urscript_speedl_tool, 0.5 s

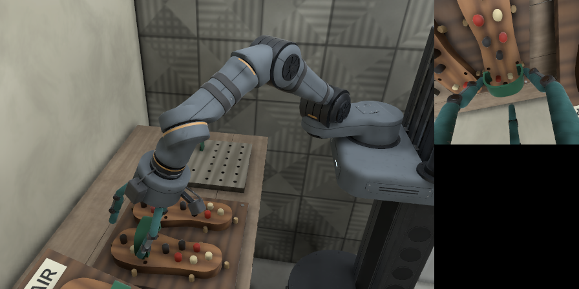R -176 570 550, -40 91 8, 28 21 -94, 99. Camera 648, 0 54 84, 100 0 0

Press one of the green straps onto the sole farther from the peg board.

speedl(in_tool([0.014, 0.006, 0.020, 0.00, 0.02, 0.01]), a=5)
rq_move(75)
